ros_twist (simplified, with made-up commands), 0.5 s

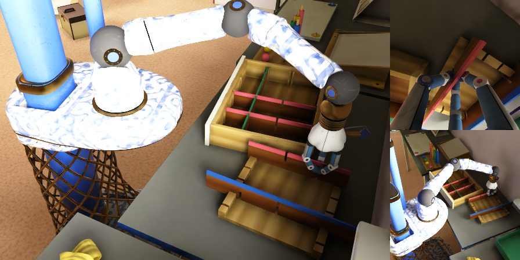R 637 -57 73, 0 -1 -100, -24 -97 0, 0, tips 0 -10 146, 5 4 146, -5 4 145. Base. Camera 492 -811 791, -19 74 -65, 97 25 0

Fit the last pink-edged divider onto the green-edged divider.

twist: {linear: {x: 0.000, y: 0.000, z: 0.028}, angular: {x: 0.00, y: 0.00, z: 0.00}}
gripper: {position: 0.035}
thumb: {thumb_x: 0.000, thumb_y: 0.000, thumb_z: 0.000}
index: {index_x: 0.000, index_y: 0.000, index_z: 0.000}
middle: {middle_x: 0.000, middle_y: 0.000, middle_z: 0.000}
cmd_vel: {linear: {x: 0.000, y: 0.000}, angular: {z: 0.000}}
